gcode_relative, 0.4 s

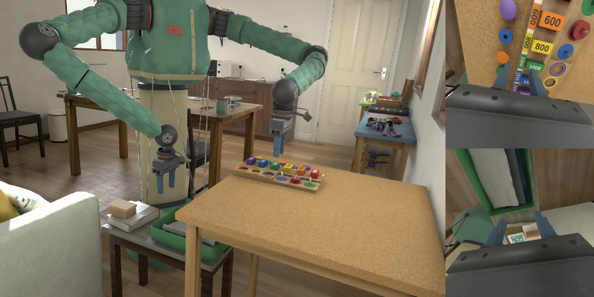R 567 -224 641, 0 0 -100, 56 -83 0, 60. L 830 97 830, 0 0 -100, 57 -82 0, 39. Base. Camera 1693 -609 1151, -84 47 -28, 47 88 5

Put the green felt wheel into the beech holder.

T2 G91 G1 X-47.5 Y9.5 Z-11.7 A0.0 B0.0 C0.0 S42.1
